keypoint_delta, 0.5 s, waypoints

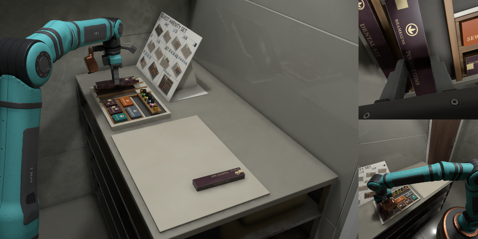R -269 666 1375, 0 100 -1, 37 -1 -93, 34. Camera 744, 0 53 85, 100 -1 0

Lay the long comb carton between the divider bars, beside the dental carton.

R494520511499499497501500507
